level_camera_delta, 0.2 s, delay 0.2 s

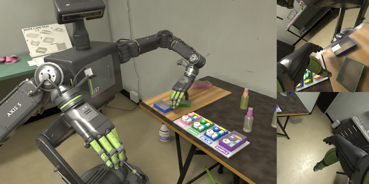R -119 371 429, 0 100 0, 85 0 -53, 96, tips 15 -12 123, 21 106 124, 4 106 125, -13 107 122, -28 104 102. L 164 547 967, 0 100 -1, 82 1 57, 94, tips 15 6 124, 21 -102 125, 4 -104 125, -13 -108 121, -28 -106 101. Base. Camera 620, -4 44 90, 100 8 0

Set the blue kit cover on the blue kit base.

R500500500 L458500528501597499502t500507499i500495498m500497500r500500500l500500500 B500500500
